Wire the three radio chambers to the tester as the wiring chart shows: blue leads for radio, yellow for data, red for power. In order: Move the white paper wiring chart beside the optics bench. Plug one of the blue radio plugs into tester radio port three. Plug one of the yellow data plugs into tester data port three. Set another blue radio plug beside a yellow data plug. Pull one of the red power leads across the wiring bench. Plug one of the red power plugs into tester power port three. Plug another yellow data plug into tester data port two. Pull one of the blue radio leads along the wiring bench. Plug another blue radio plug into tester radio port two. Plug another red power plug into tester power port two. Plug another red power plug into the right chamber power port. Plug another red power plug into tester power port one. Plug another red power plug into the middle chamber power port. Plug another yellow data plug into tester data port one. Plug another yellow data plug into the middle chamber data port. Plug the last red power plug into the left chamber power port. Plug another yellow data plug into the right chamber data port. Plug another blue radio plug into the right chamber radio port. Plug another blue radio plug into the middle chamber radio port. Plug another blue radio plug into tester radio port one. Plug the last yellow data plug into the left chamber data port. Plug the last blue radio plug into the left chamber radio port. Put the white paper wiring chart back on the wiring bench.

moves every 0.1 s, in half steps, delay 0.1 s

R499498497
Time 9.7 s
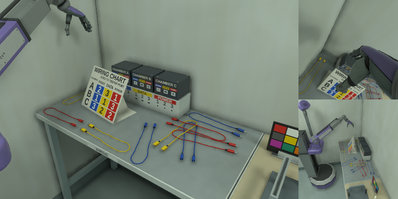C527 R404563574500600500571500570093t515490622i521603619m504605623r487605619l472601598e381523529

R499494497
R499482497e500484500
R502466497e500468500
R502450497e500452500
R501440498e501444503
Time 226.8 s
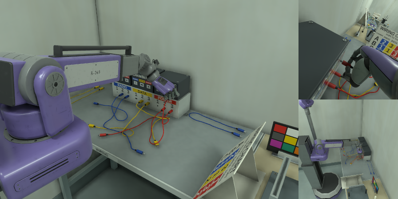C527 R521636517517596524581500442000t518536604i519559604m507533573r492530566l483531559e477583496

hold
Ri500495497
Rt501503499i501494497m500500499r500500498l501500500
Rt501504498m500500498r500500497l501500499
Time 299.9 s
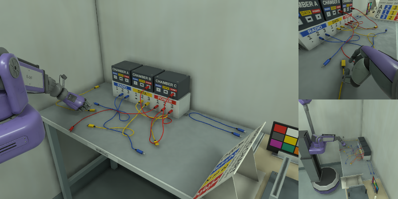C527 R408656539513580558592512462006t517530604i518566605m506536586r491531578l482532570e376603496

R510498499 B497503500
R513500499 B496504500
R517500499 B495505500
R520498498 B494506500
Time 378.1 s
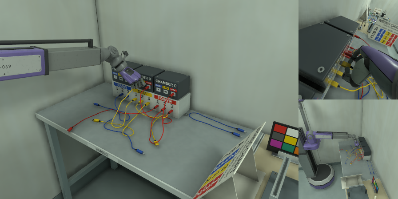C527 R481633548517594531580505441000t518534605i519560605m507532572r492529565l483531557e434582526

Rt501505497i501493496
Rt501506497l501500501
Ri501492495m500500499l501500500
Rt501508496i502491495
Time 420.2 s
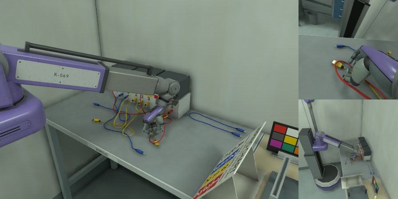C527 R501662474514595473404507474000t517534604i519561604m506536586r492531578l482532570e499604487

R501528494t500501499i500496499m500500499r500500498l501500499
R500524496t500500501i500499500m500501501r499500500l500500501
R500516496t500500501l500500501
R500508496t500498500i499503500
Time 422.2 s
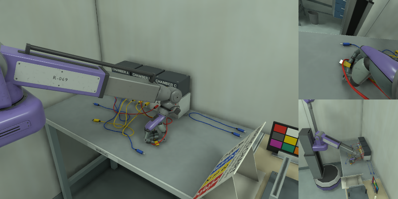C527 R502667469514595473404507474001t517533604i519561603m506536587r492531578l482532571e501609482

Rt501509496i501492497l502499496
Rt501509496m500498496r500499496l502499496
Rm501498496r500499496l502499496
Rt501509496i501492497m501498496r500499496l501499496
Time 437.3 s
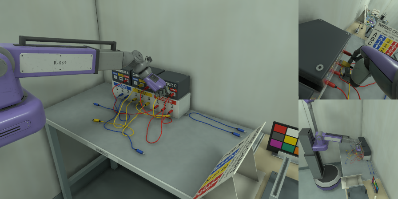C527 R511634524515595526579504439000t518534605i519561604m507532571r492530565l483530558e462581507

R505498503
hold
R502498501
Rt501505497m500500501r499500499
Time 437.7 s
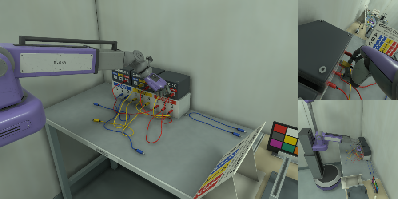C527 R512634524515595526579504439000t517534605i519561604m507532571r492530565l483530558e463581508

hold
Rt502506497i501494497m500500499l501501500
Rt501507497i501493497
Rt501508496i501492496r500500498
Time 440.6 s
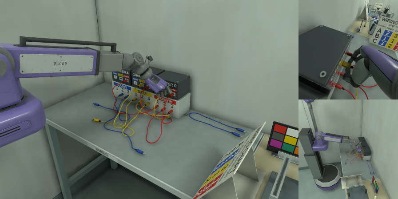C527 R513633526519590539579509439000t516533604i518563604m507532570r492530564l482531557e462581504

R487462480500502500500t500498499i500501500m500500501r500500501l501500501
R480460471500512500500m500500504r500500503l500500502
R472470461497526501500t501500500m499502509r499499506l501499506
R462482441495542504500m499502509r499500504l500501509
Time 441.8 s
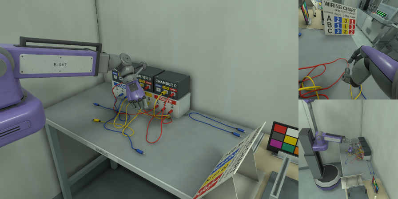C527 R489635485532594511513507401003t517531604i518564605m507535586r492531576l482533568e449580490

R453550402497554508500
R456556404497556508500
R460560409498556511500
R471560423498554511500
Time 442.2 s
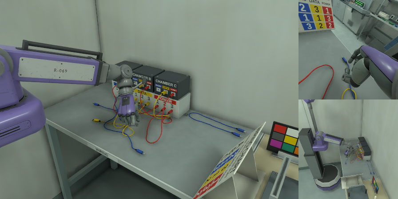C527 R481646467529596499477506403004t517531604i518564605m507536586r492531578l482532570e451588481

R480556438499548509500
R490546459499538506500
R497536475500526504500
R501522487501516503500
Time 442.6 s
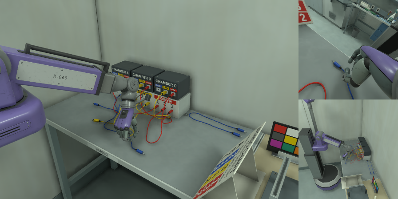C527 R478655458524597492453504412004t517531604i518564605m507536586r492531578l482532571e457596476

R503512492501510503500
R500504496
hold
hold
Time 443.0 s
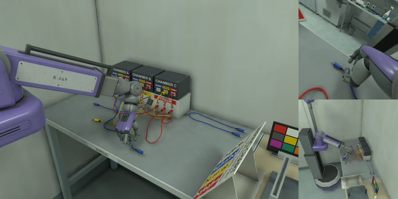C527 R478657457523597491449504414004t517531604i518564605m507536586r492531578l482532571e459597475

hold
R514518492500508500500
R530534486500516500500
R531542484500514500500
R519538488
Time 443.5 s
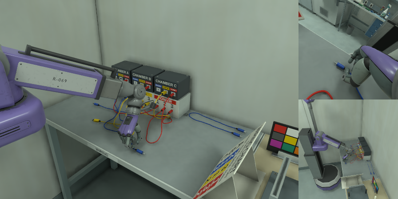C527 R482662455522597489443504418004t517531604i518564605m507536586r492531578l482532571e465602474

R509532494
R505528496t500502500i500498500
R501518498t500505500i500495499
R498508499
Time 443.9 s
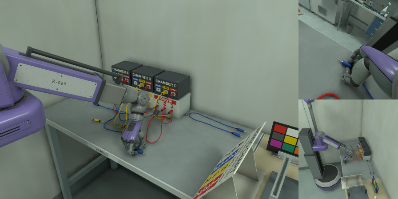C527 R483667454522597489443504418001t518533604i519562604m507536586r492531578l482532571e466607473

R500506500500500500500i500496500
R500506500t499500500i500500501
Rt500501499i501498499m500500499r500500498l500500499
Rt500505497i501495497m500498496r500499496l501499497
Rt500507497i501494497m500498496l502499496
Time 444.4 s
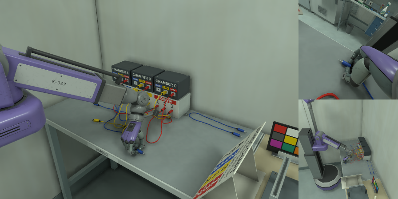C527 R483667454522597489442504418000t518534603i519559603m507536586r492531578l482532570e466607474

Rm500498496r500499496l502499496
Rt500506498i501493497m500498496r500499496l502499496
Rm500499496r500499496l501499496
R501498498m500499496r500499496l501499496
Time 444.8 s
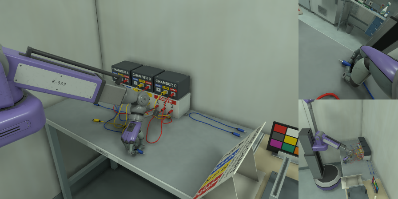C527 R483667454522597489443504418000t518536603i519558603m507533580r492530573l484530564e466607474

R501490498m500499496r500499496l501500497
R500482500i501492496m500499496r500499496l500500497
R500476500i501493497m500499496r500499496
R498470499t500502498i501496498m500499496r500499496l500500498
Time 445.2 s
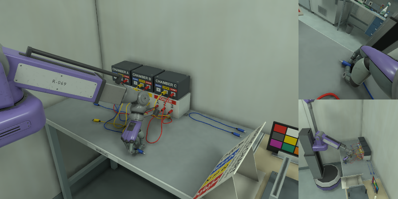C527 R483665454522597489442504418000t518536604i519559603m507532575r492529569l484530560e466605474

R499468497t500501499i501496498m500500497r500500497l500501499
R500470500m500501499l500501500
R500476500r499501499l500501502
R500484500m500501501r499501499
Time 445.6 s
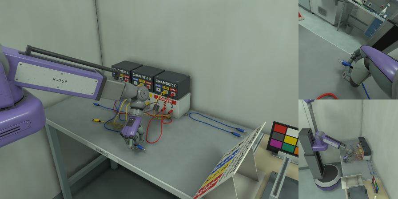C527 R483660454522597489443504418000t518536604i519559604m507532572r492528566l483531558e466600473

hold
hold
hold
hold
R500486504500492500500
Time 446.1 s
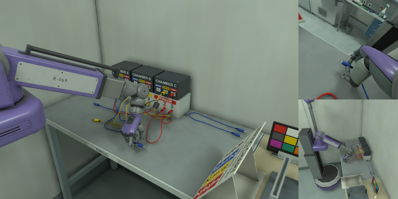C527 R483658454522597489443503418000t518536604i519559604m507533573r492529567l483531559e466599473

R498470511501482498500
R499452525499468497500
R498442541500460496500
R500436564500452496500
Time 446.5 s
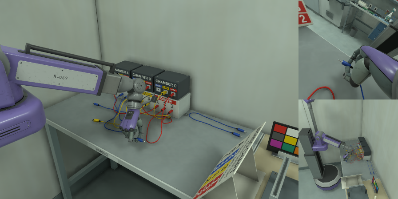C527 R483649461525597494462504408000t518536604i519559604m507533573r492529567l483531559e460592477

R501434578502448497500t500502498i501495497
R502440591502446497500t500503498i501494497m500500499r500500497l501500500
R503444601502446497500t500504497i501493496m500500498l501500499
R505452605503446495500t500505497r500500497
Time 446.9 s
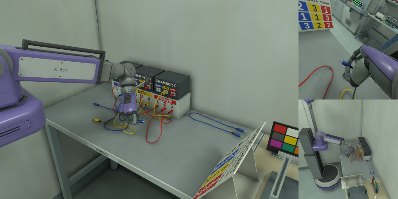C527 R484639476527596503492505400000t518536604i519559604m507533572r492529566l483531558e451583487

R507456606505446496500t500506497i501492496m500500498r500500497
R510462605504446498500t500506496
R513466607504446498500l501500500
R520476607505446496500
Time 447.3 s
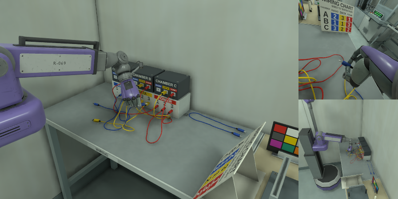C527 R485631497526596514527507404000t518536604i519558604m507533570r492529565l483531557e445576498

R526486606507444497500i502492495
R536500598506442499500
R543512590506442499500
R548522575504448498500
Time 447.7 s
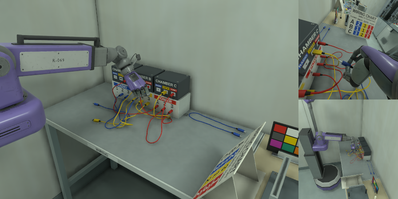C527 R491630517519595525561508421000t518536604i520558604m507533570r492529564l483531557e447576506

R545526556504456498500
R536524537504466498500
R526516523504476498500
R516508512504486498500
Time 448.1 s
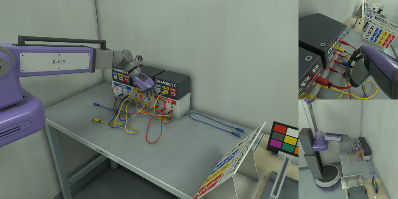C527 R498635527513594530578509438000t518536604i520558604m507533570r492529564l483531557e452580507

R508504505503492499500t501504497i501493496
R503502502t501502499i500496498
Rt500501499m500500501l500500502
Rm500500502r500501500
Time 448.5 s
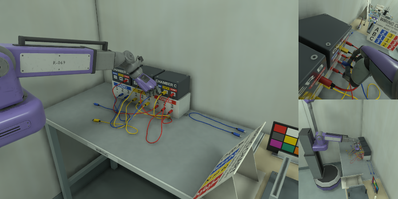C527 R499635528512594531580509441000t518536604i519559604m507533570r492529564l483531557e453581507

Rm500500503l501500503
hold
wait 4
R505496503496502502500
R512494507493502503500
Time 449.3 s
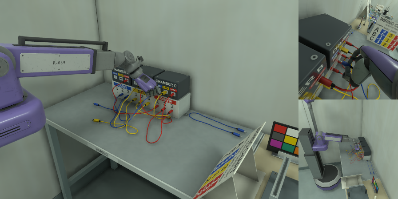C527 R500635528512594531580509441000t518536604i519559604m507533573r492530566l483531558e453581508

R513494510495502504500
R511496509
R506498506
R504498505
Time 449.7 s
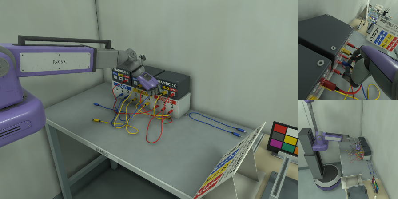C527 R502635530511595529579509440000t518536604i519559604m507533573r492530566l483531558e456580511

hold
hold
Rt501502498r499500499
R503500499t501503498i501494497m500500499r499500498l501500500
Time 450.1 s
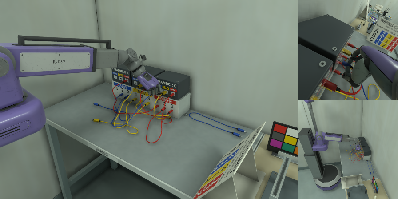C527 R502635530511595529579509440000t518536604i519559604m507533573r492530566l483531558e456580511

Rt501504497i501494496m500500498
R502500501t501505497i501493496r500500497l500500499
R502498504t501506497m500500498
Ri501492496
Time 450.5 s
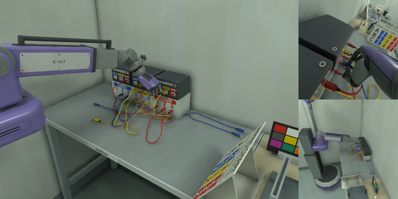C527 R502635530511595529579509440000t518536604i519558604m507533571r492529564l483531557e456580511

hold
hold
Rt502506496
hold
hold
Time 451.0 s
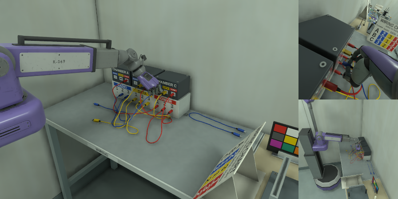C527 R502635530511595529579509440000t517536604i519558604m507533570r492529564l483531557e456580511

R498500496
R494500491
R494500491
R497498493t501503498i501495497m500500499l501500500
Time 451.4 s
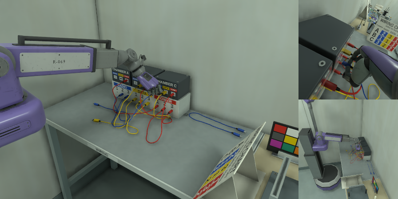C527 R501635530511595529579509440000t518536604i519558604m507533570r492529564l483531557e455580510

Rt500501499i501497498m500499500
Rm500500502r499500500l501500502
Rm500500503
Rr499500501l501500503
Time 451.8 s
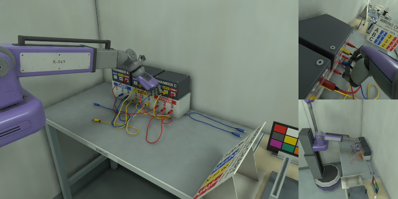C527 R501635529511595529579509440000t519536604i519559604m507532571r492529564l483531557e455580510

hold
hold
R498498499500498500500
R499498502501496498500
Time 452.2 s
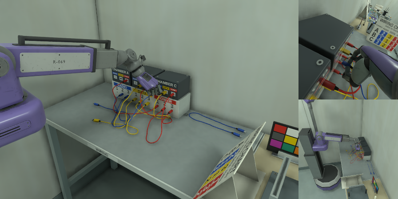C527 R501635529511595529580509440000t519536604i519559604m507533573r492529566l483530559e455580510

R501498503501496498500
R502498504
R503498502
R503498502
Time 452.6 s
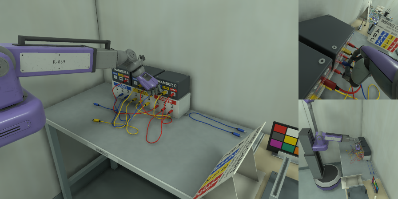C527 R501635530511595529581509442000t519536604i519559604m507533573r492529566l483530559e455580511

R502498501
hold
Rt501502498i501495497
R503498499t501503498i501494497m500500499r500500498l501500500
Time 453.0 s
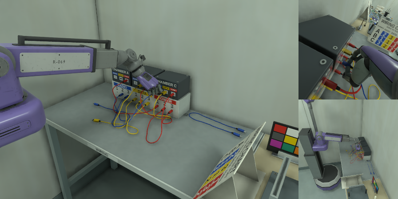C527 R502635530511595529581509442000t518536604i519559604m507533573r492529566l483530559e456580511

Rt501504498i501493496m500500498r500500497l501500499
R502500501
R502500504t501506497i501492496
Rm500500499
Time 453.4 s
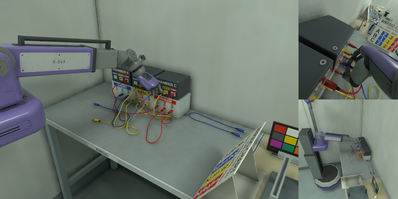C527 R502635530511595529581509442000t518536604i519558603m507533571r492529565l483530557e456580511

Rl501501500
Ri502492495
hold
hold
hold
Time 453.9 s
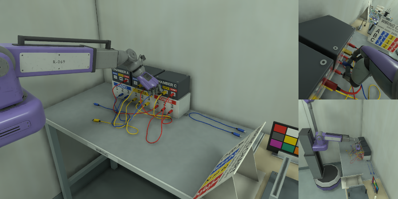C527 R502635530511595529581509441000t518536604i520558603m507533570r492529564l483531557e456580511

R498498496
R494498491
hold
Rt501504497i500495497m500500499
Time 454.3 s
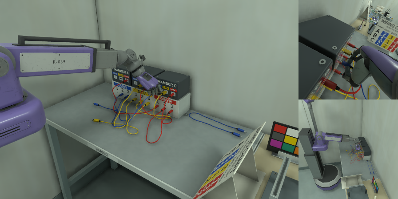C527 R501635530511595529581509442000t518536604i520558603m507533570r492529564l483531557e455580510

R499498497t501502498i500497499m499500500
Ri500497499m500500502l501500502
Rt500502498m500500503r499500500
Rl501500503
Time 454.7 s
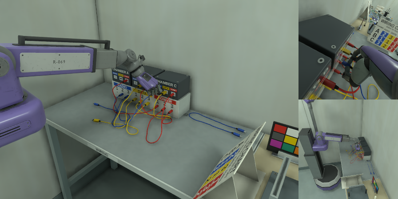C527 R501635530511595529581509442000t519536605i519558604m507532571r492529564l483531557e455580510

hold
hold
R502502497500496500500m500500501r500500499
R502504497499492502500
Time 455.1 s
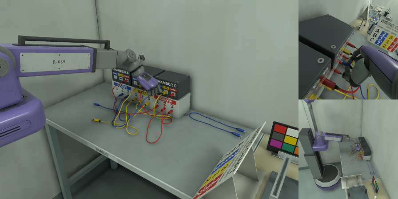C527 R501635530511595529581509442000t519536604i519558604m507532573r492529566l483531559e455580510

R502502497
R503498499
R503498502
R502498504
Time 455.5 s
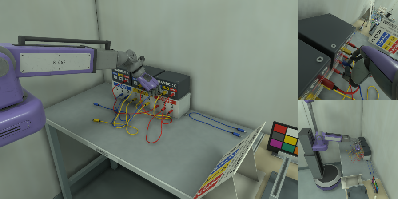C527 R501635529509595529583509444000t519536604i519558604m507532573r492529566l483531559e456580509

hold
R499498502
R501498498
R504498498
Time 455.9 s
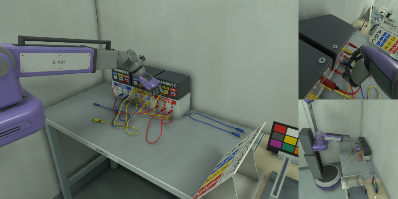C527 R502635530509595529583509444000t519536604i519558604m507532573r492529566l483531559e456580510

hold
R500500500
R499500502
R501498503
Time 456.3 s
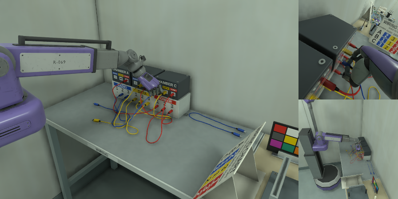C527 R502636530509595529583509444000t519536604i519558604m507532573r492529566l483531559e456581510

hold
hold
hold
hold
hold
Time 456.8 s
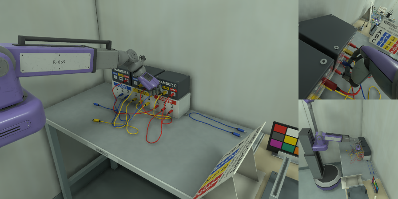C527 R502635531509595529583509444000t519536604i519559604m507532573r492529566l483531559e456580510

R500494500t500504497i501494497r500500499
R502490501t500506496i501493496m500500499r500500498l501500500
R504490505i501492495m500500498
R506496509t500509495i502490494r500500497l501500499
R510500511t500511494i502489493m500500498
